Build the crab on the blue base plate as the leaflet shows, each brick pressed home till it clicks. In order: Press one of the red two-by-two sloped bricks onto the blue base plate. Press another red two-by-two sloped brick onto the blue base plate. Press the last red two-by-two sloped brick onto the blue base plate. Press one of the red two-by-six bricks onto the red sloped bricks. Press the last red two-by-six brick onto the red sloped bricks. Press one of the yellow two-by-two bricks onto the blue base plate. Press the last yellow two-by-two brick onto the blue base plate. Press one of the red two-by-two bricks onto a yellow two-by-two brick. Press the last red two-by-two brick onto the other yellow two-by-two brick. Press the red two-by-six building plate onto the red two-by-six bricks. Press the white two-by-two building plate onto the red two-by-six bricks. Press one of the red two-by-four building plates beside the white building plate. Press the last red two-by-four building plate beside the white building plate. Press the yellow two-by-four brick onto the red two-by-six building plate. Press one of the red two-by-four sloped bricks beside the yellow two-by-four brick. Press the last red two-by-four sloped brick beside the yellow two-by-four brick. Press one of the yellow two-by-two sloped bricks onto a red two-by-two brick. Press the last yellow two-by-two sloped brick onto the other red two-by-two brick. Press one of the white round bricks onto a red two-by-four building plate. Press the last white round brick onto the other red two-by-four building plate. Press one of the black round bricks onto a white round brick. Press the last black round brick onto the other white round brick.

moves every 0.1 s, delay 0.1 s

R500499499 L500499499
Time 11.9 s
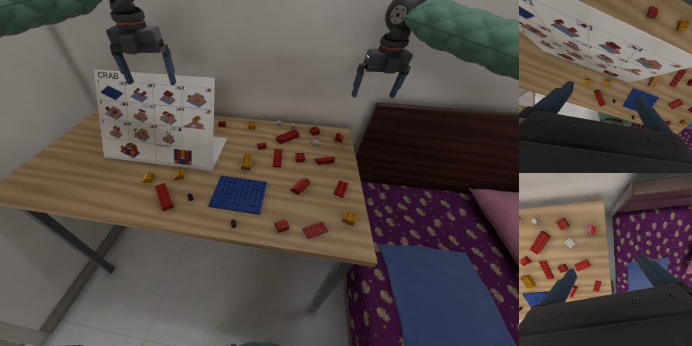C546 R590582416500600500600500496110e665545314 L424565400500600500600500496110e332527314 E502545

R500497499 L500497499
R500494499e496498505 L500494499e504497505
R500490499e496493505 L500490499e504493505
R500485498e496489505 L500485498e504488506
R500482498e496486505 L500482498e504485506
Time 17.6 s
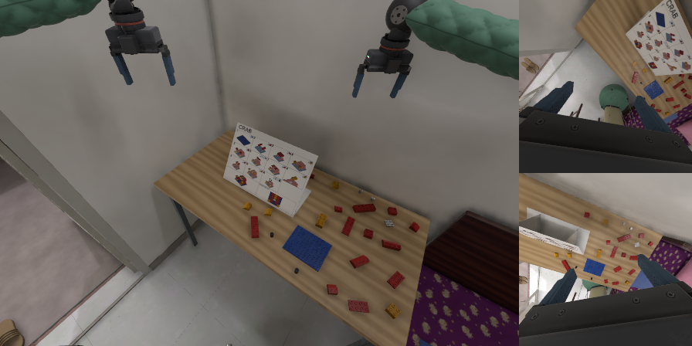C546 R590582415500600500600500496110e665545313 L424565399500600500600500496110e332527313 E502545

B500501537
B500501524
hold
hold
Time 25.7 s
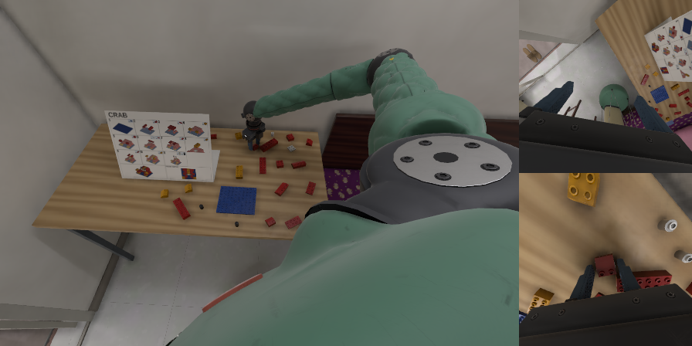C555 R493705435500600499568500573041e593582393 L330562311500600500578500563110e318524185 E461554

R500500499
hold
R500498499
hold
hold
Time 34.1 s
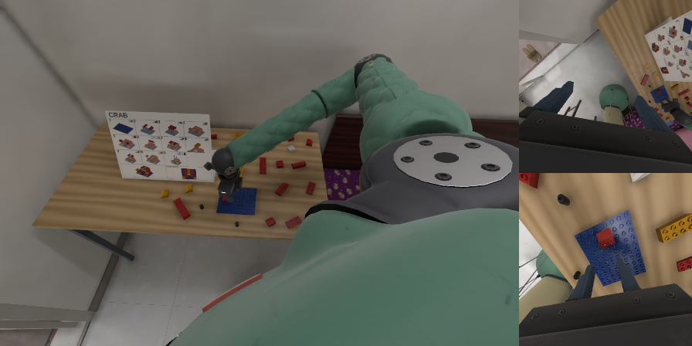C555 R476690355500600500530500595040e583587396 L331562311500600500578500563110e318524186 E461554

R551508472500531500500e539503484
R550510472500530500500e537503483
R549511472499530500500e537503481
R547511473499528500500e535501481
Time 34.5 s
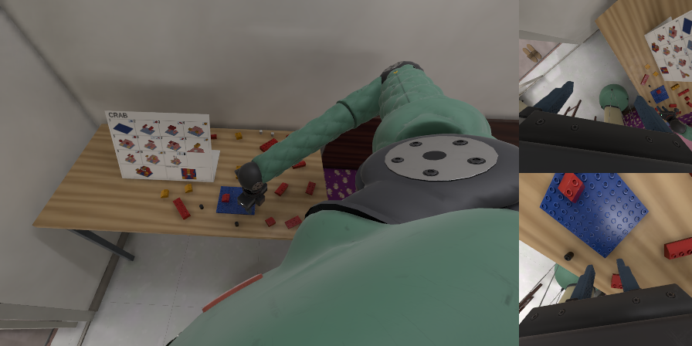C555 R496694343500600500569500573040e601588388 L330562311500600500578500563110e317524186 E461554

R538509478500523500500e526499485
R527506484500516500500
R514503492500509500500
R506501496
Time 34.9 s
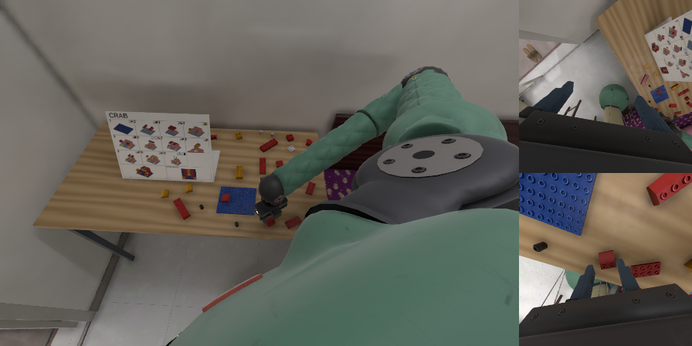C555 R510698336500600500587500550040e613588382 L330562311500600500578500563110e317524186 E461554

hold
hold
hold
hold
hold
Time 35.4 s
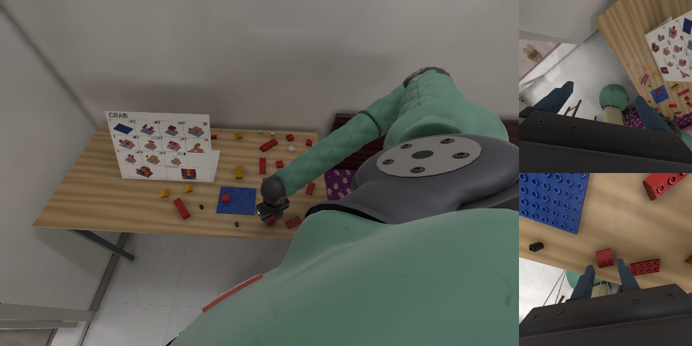C555 R511698335500600500588500548040e615588381 L330562311500600500578500563110e317524186 E461554

R500499499
hold
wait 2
R499508500
R499517500500501500500
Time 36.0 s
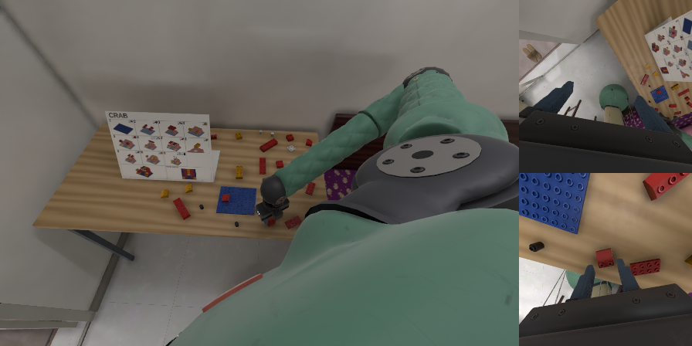C555 R511698335500600500588500548040e614588381 L330562311500600500578500563110e317524186 E461554

R500520499
R500516499
R500509499
hold
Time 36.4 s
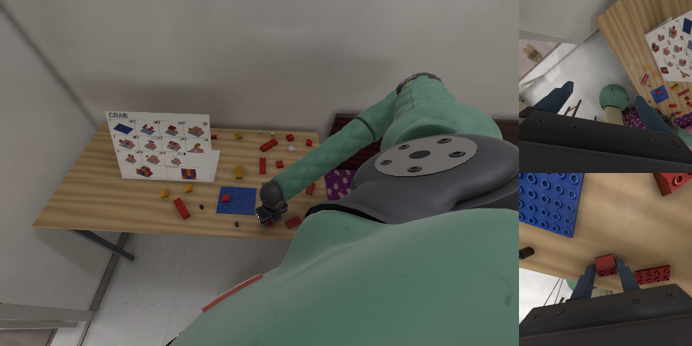C555 R510706335500600500588500547040e612592381 L330562311500600500578500563110e317524186 E461554

hold
hold
R501499500500500500460
hold
R500499499
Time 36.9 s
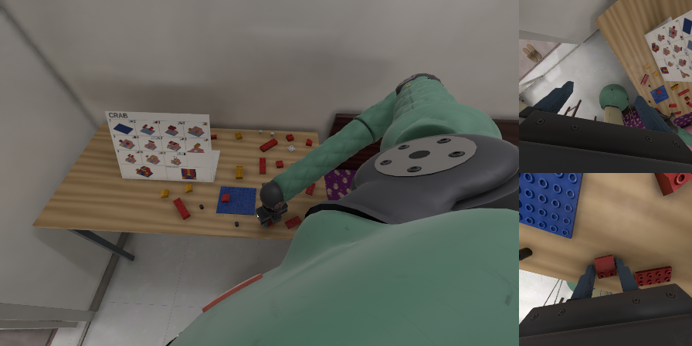C555 R511706335500600500588500547031e612592381 L330562311500600500578500563110e317524186 E461554

hold
R498495500500498500500
R493489502500495500500
R482484505501489500500
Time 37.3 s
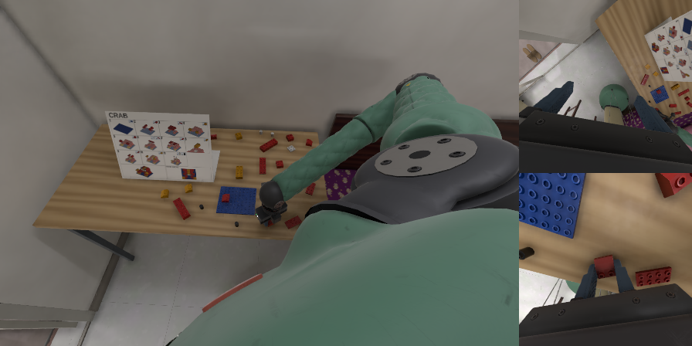C555 R510705336500600500587500549030e612592381 L330562311500600500578500563110e317524186 E461554

R469482508501481500500e471500517
R458482511500475500500
R453484513500472500500
R455487513500472500500
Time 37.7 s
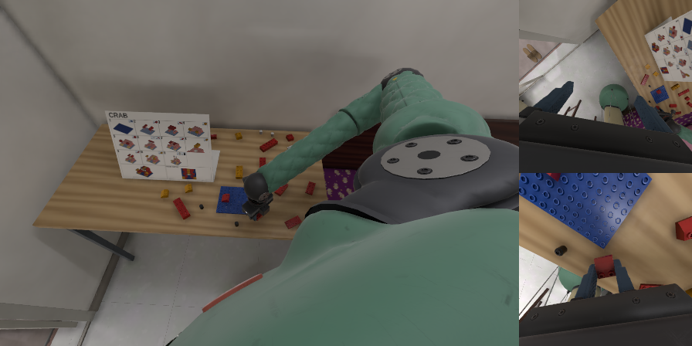C555 R496698340500600500569500572030e602592387 L330562311500600500578500563110e317524186 E461554

R454488513500471500500
R454490513500471500500e450497519
R453492512500471500500
R457498511500474500500
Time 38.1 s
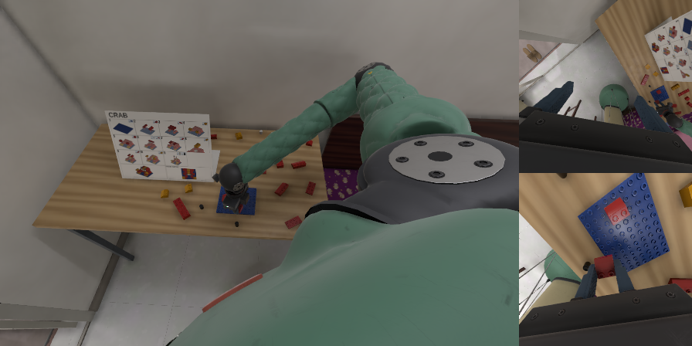C555 R476694345500600500533500594030e585591394 L330562311500600500578500563110e318524186 E461554

R465509509500479500500
R480517506501487501500
R492517503501494501500
R500512500
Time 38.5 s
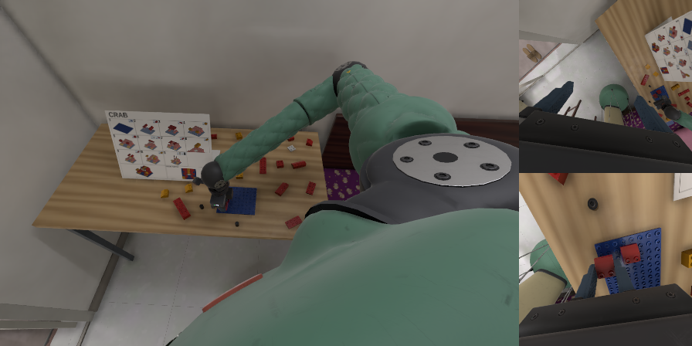C555 R464698349500600500507500600030e570593397 L331562311500600500578500563110e318524186 E461554

hold
hold
R501499500
hold
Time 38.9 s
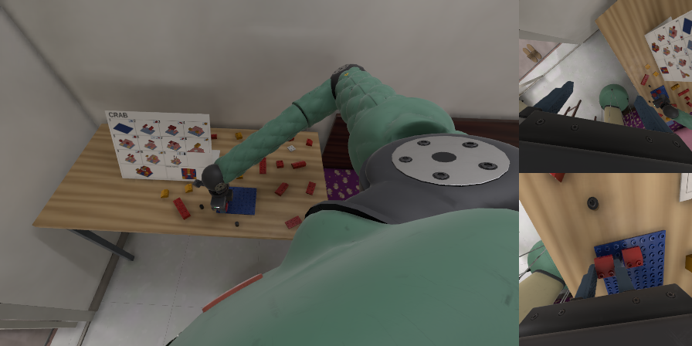C555 R464701349500600500507500600030e568594397 L330562311500600500578500563110e318524186 E461554

hold
hold
R501499500
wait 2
R502504500
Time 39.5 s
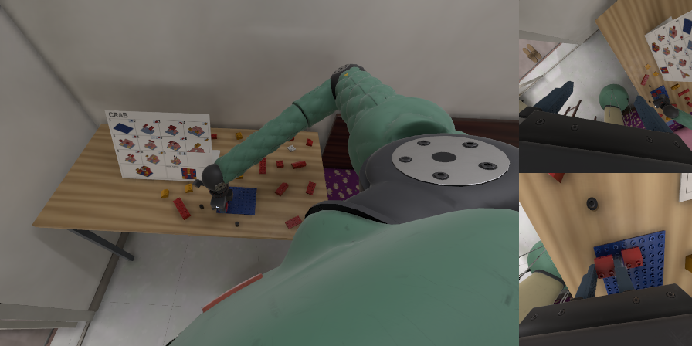C555 R464701349500600500507500600030e569594397 L330562311500600500578500563110e318524186 E461554

R503508500
R502507500
R501502501e494499501
R500500502
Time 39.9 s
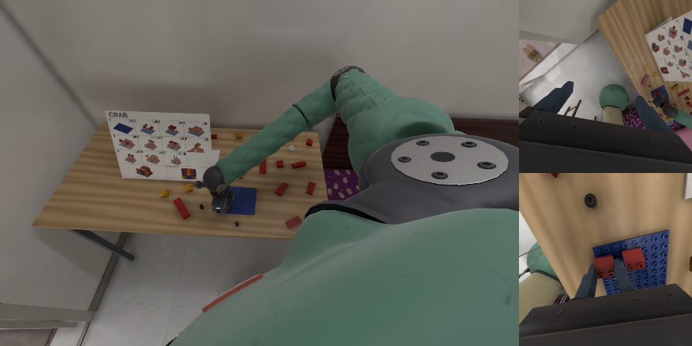C555 R464703349500600500507500600030e569596396 L330562311500600500578500563110e318524186 E461554

R499500501
R500500499
R501500498
R502501499
